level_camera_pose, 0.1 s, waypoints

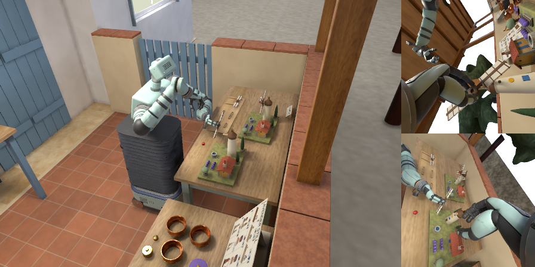R -58 830 1326, 0 100 0, 90 0 43, 23, tips 12 21 105, 20 57 105, 6 57 105. L 65 1052 1472, 83 9 -55, 40 58 71, 17, tips 13 -24 104, 20 -53 106, 5 -54 105. Base. Camera 1231, -3 60 80, 100 4 0
R486707581500600500590500543023t500500500i500500500m500500500 L516763618583509445540558571017t500500500i500500500m500500500 B500500500

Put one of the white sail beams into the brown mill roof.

Ri500501500 L516766603592501460528570566003t501487497i499507498m500505498
